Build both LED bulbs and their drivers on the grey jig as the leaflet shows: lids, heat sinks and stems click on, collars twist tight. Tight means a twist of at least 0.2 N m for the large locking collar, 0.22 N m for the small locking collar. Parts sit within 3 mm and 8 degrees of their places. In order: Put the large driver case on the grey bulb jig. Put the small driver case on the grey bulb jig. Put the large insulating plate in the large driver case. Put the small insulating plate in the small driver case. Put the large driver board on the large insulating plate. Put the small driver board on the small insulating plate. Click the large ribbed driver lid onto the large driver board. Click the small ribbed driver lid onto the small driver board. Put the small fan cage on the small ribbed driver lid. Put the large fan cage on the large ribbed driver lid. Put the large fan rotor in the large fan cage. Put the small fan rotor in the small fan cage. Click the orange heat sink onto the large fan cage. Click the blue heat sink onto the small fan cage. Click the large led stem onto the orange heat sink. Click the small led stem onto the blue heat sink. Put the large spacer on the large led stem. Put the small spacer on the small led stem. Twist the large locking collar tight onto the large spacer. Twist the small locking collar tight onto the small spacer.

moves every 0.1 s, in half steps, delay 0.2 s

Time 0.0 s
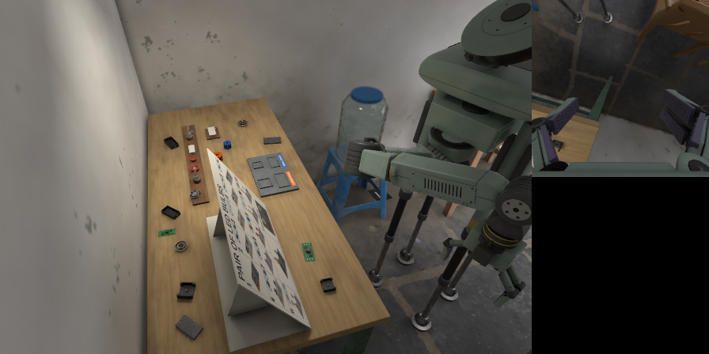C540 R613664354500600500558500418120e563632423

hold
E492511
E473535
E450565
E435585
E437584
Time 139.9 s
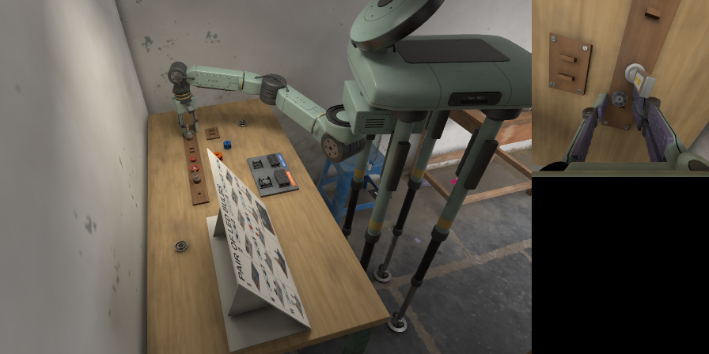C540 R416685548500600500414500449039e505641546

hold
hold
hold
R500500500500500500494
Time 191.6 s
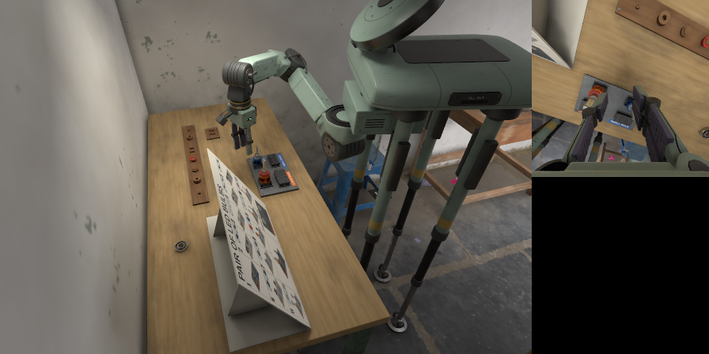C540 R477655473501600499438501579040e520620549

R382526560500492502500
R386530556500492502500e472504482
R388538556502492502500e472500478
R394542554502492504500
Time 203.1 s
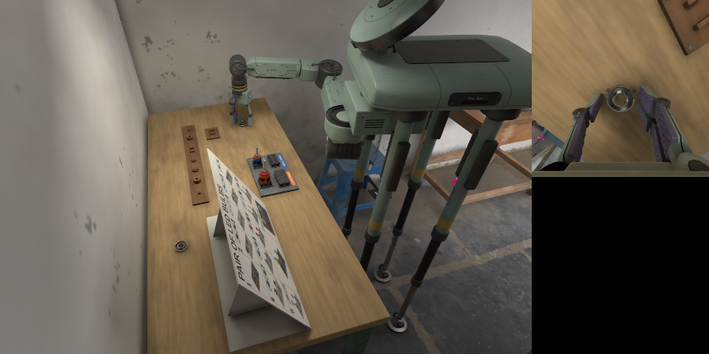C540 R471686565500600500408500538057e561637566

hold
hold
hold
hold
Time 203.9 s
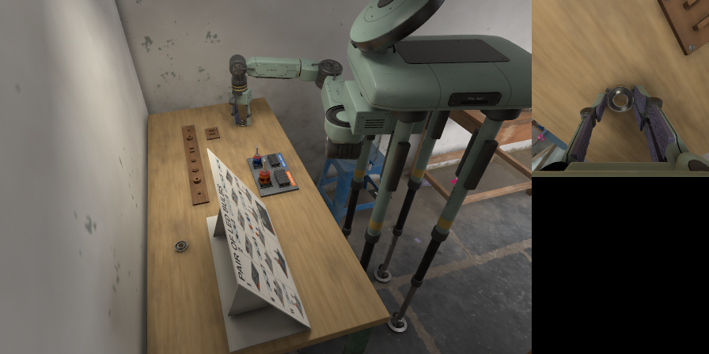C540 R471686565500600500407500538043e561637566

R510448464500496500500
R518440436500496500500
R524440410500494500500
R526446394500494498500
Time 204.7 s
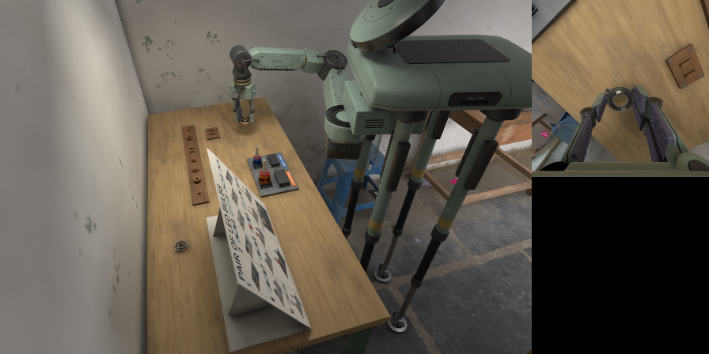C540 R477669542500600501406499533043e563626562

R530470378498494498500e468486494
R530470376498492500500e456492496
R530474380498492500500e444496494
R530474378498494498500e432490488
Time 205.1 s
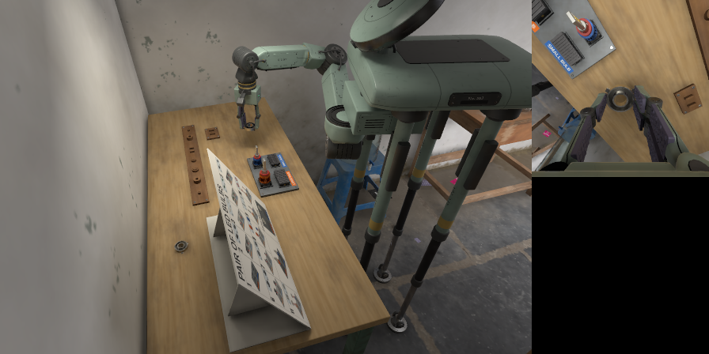C540 R483662517500600501404499528043e560621560

R530478378496494498500e424488482
R530478378498494498500e414486476
R530480380498492500500
R528484388498494500500e422472458
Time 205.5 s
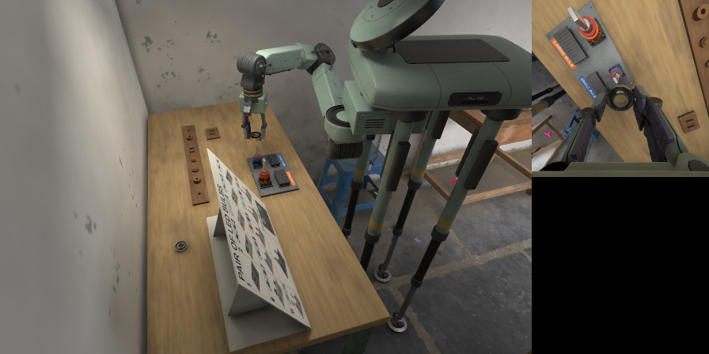C540 R489656492500600501403500524043e547618558

R524488404498496498500e424482460
R520496424498496498500e426500466
R510506454e444516482
R504512480e464524496
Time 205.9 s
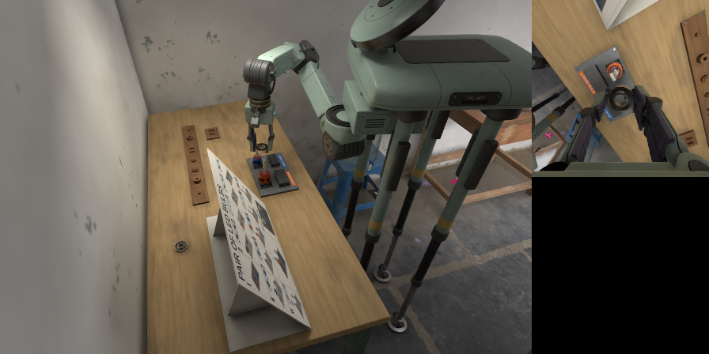C540 R495653470500600501402500520043e530613550

R500512496498500500500e484520504
R500508500
hold
hold
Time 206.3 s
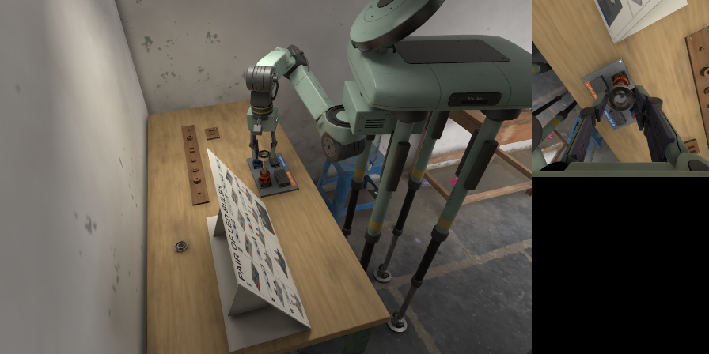C540 R497655464500600500402500519043e522616547

hold
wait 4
R500516500
R500534500
R500554500
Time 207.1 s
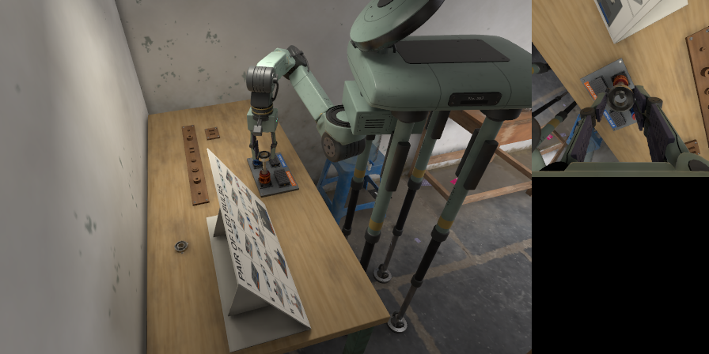C540 R497655464500600500402500518043e522616547

R498560500
R500552500
R500536500
R500520500
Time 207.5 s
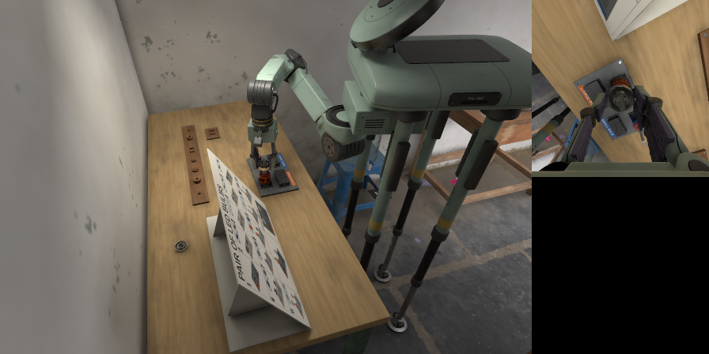C540 R496665464500600500402500518043e521620549

R500512500
R500506500
R500504500
hold
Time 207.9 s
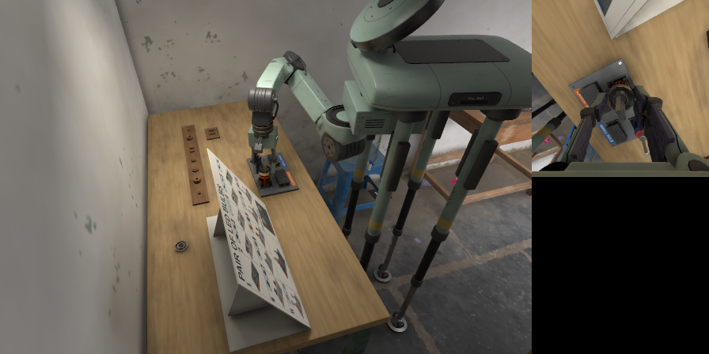C540 R497670464500600500402500518043e521622550

hold
R500502500500518500500
R500504500500538500500e504494500
R500504500500556500500e502496500
R500504500500566500500e498502500
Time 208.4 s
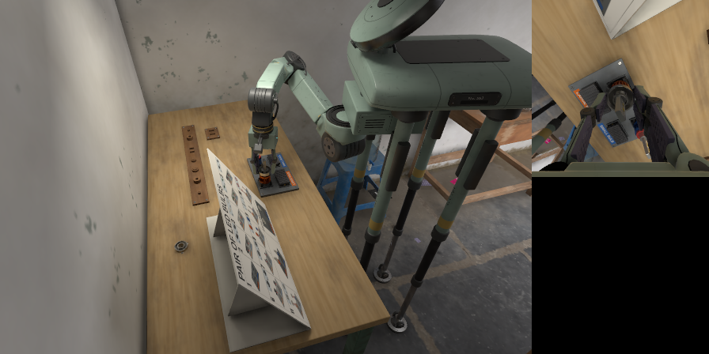C540 R497671464500600500403500523043e521621550

R500504500500574500500e502498498
R500504500500574500500e500500498
R500504500500578500500e504496498
R500504500500578500500e502498500
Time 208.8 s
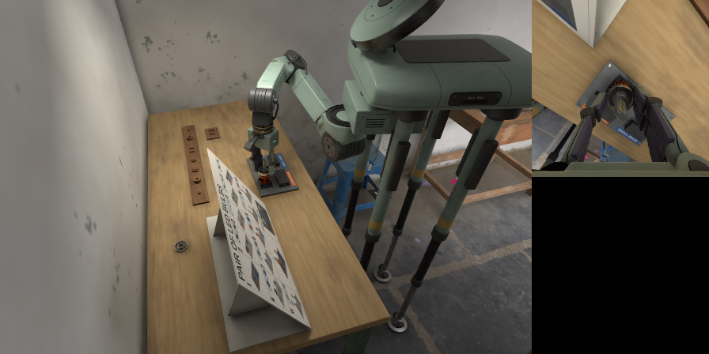C540 R496671464500600500418500557043e522621550

R500504500500574500500e502496500
R500502500500572500500e500500500
R500502500500566500500e498502500
R500502500500558500500
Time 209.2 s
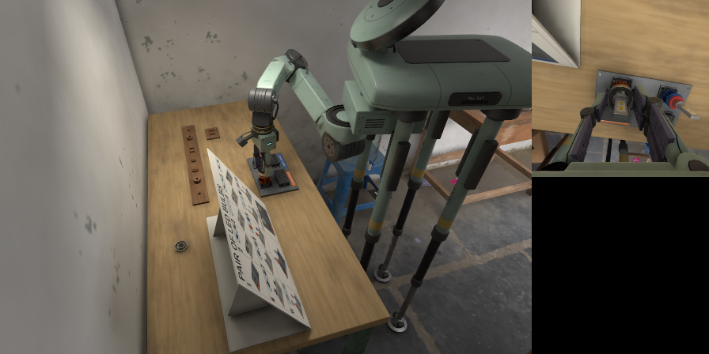C540 R496671464500600500464500593043e522620550

R500502500500550500500e502498500
R500502500500540500500e492512500
R500502498500530500500
R500502498500520500500
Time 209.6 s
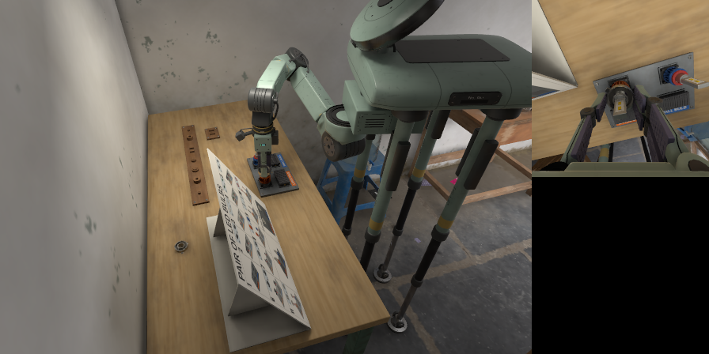C540 R496671464500600500506500600043e523619550

R500502498500512500500
hold
hold
R500502500498508500500e500506502
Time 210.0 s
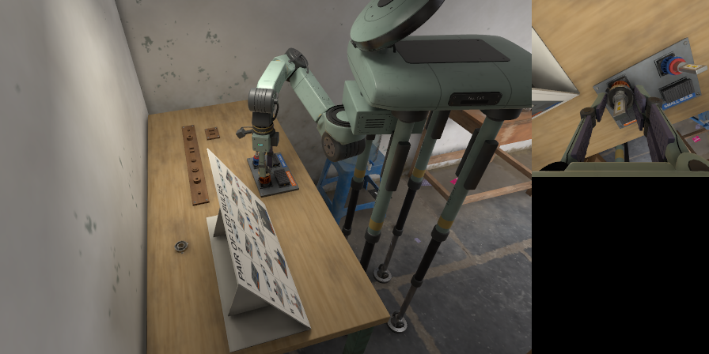C540 R496671464500600501522499598043e522619549

R500502500498516500500e496512504
hold
hold
hold
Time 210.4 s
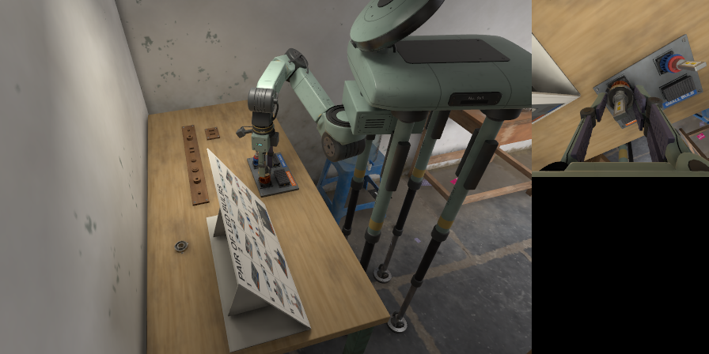C540 R496671464500600500527500596043e522620550

hold
R500500498500502500510
hold
hold
hold
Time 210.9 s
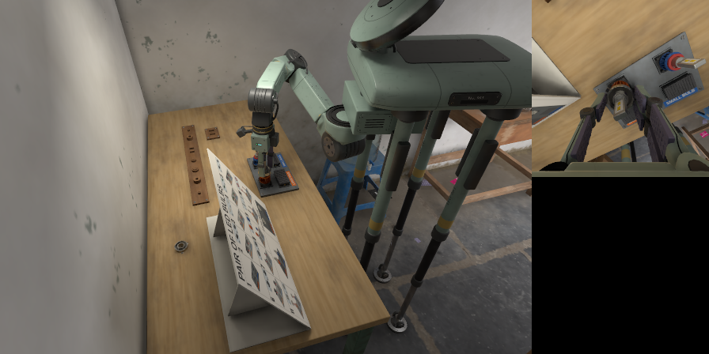C540 R496671464500600500529500596046e522620550

hold
hold
R500482500
R500462500
R500440500
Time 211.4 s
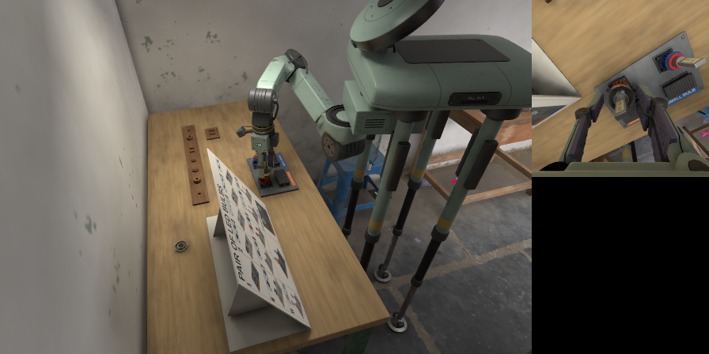C540 R496671464500600500529500596054e522620549

R496430500500498498500e498480488
R476440492500488498500e478488480
R450462482500474500500
R418484472500460500500
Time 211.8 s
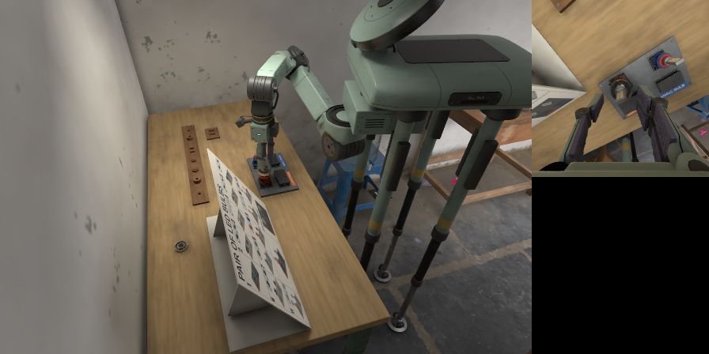C540 R496662464500600500529500596054e523617548

R396498464500450500496
R386510462500446500500
R382518460500444502500
R382528460500444502500
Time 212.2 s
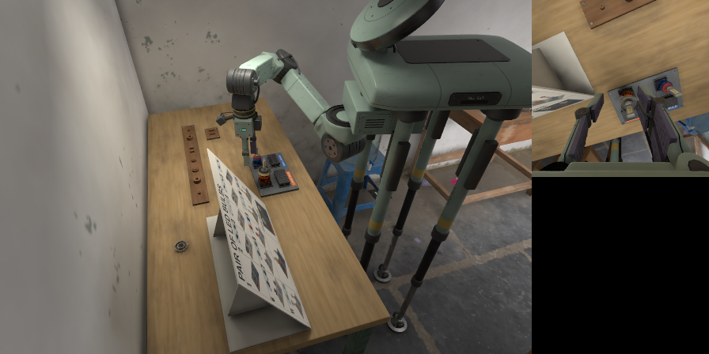C540 R481655459501600500504500600054e510618540

R390538462500446502500
R404548468500450502500
R422552474500458504500e468516464
R452544484500472504500e488504484
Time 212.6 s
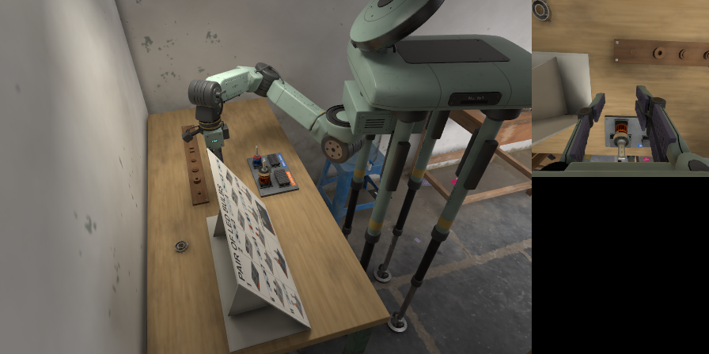C540 R460658452501600500470500595050e495625528

R478532494500484502500
R494518498498492502500
hold
R500500500
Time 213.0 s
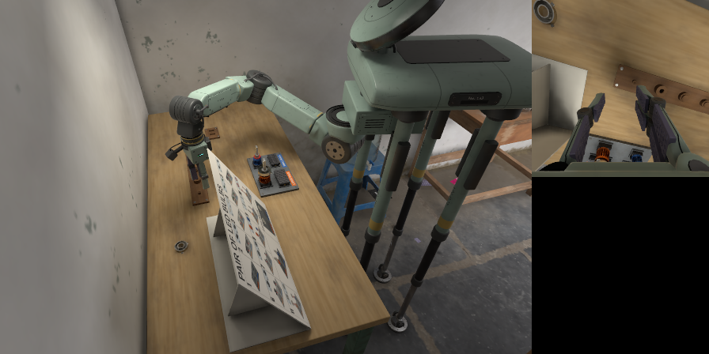C540 R447668447501600501446500584050e490628523

hold
B501500501
B507505504
B518515509
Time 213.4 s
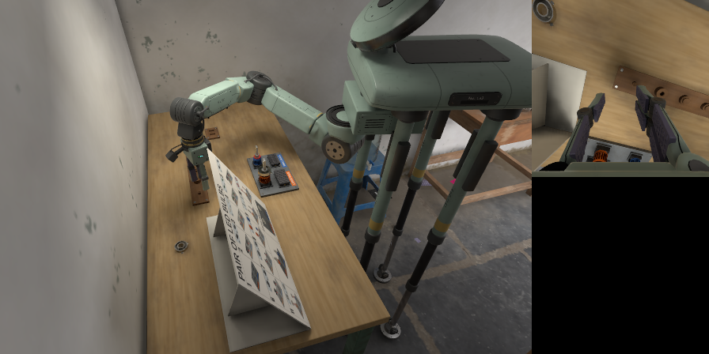C540 R446669447500600500445500583050e490629524

B528525514
B534530517
B534530517
B528524514
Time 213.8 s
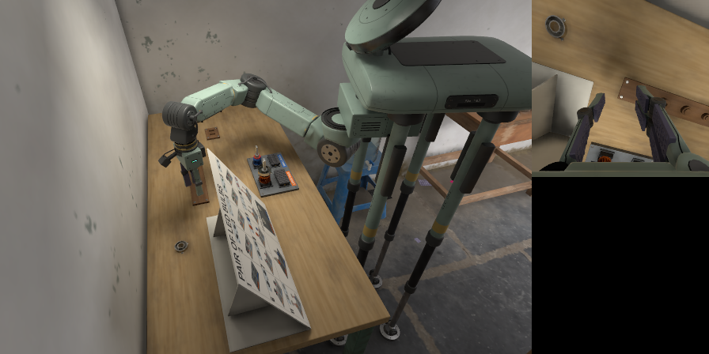C540 R443669441500600499443500582050e483629516

B516514509
hold
hold
hold
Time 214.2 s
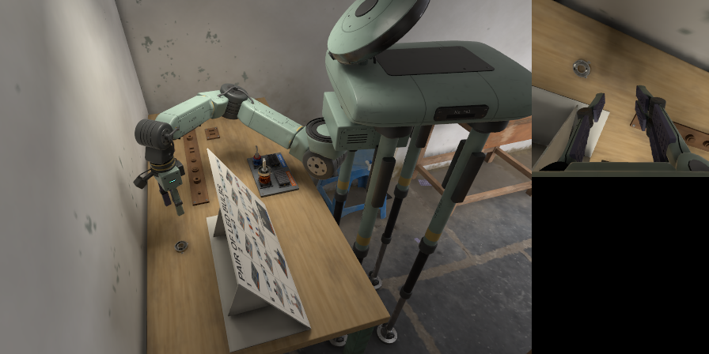C540 R431670420500600500440500580050e470629499

hold
hold
hold
R503496484500492500500
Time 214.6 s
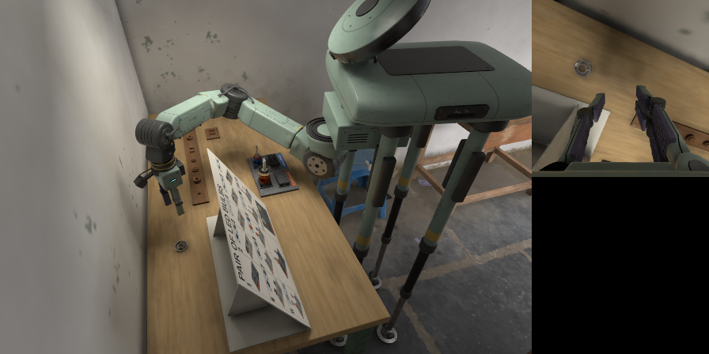C540 R431669421500600500440500580050e470629500

R508496466500480500500
R514502437500466500500
R519510415500454500500
R520522411500452500500
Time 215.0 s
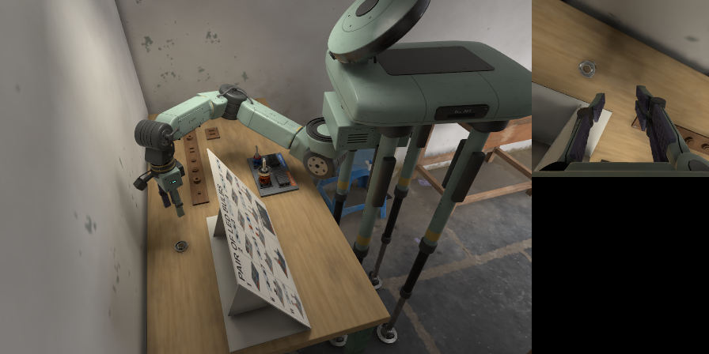C540 R432669417500600500435500576050e469629497

R517530423500456500500
R509532454500472500500
R505528480500486500500
R500520496
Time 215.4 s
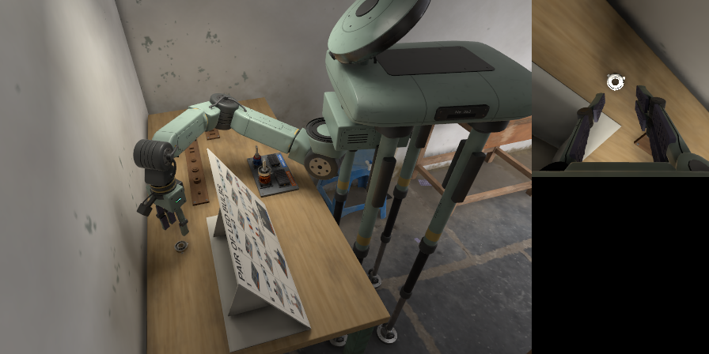C540 R436673401500600500414500551050e463631485

R500512498
R500508500
hold
R500502500
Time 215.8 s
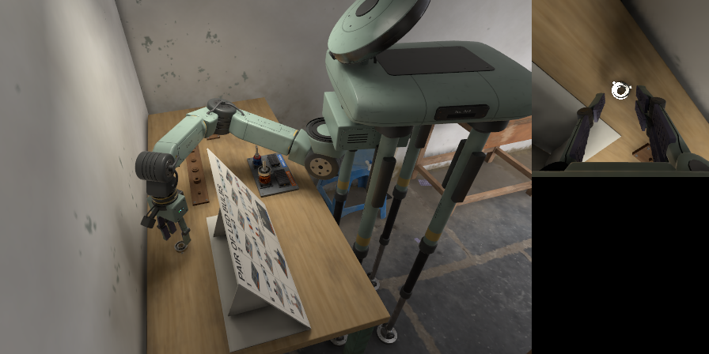C540 R436677398500600500411500546050e461633483

hold
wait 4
R502500502
hold
hold
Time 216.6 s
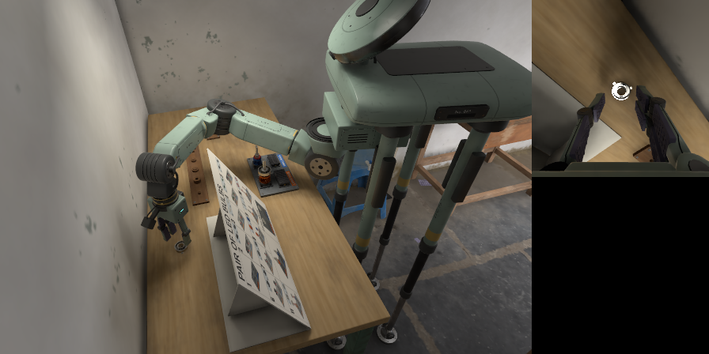C540 R436678398500600500411500546050e461633483

hold
R500514500
R500528502
R500536502
R498534502
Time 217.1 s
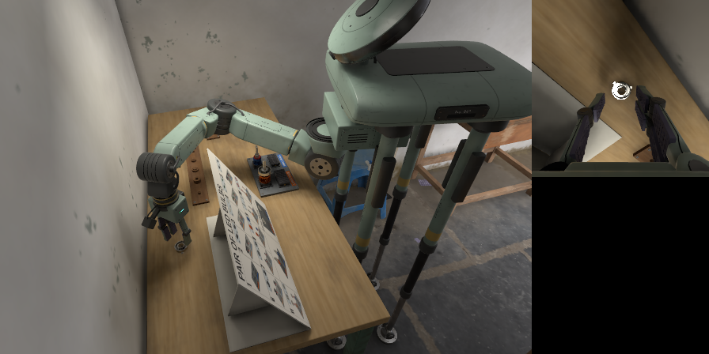C540 R437678398500600500411500546050e461634483

R500524500
R500516500
hold
R500504502
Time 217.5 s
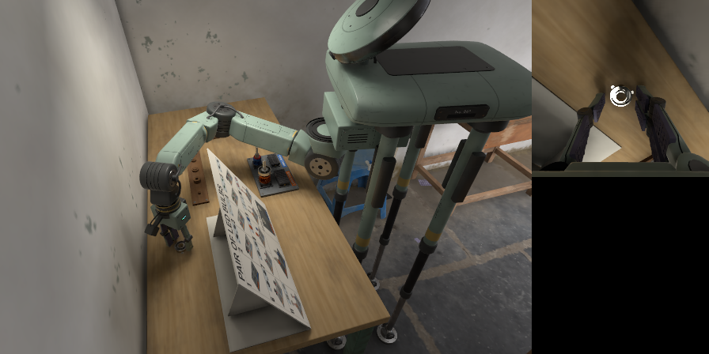C540 R436685398500600500411500546050e461637484

R500502500500500500476
hold
hold
hold
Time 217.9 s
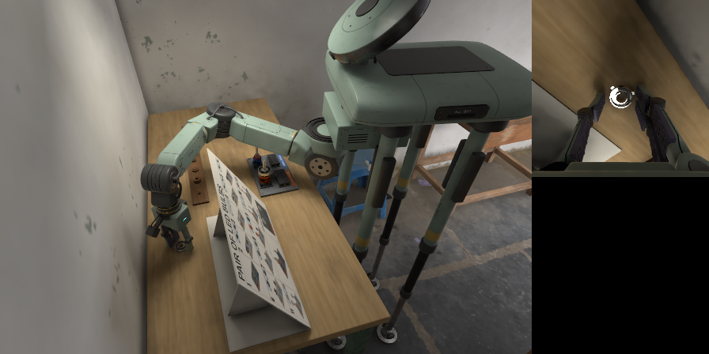C540 R436686398500600500411500546048e461637484

hold
hold
hold
hold
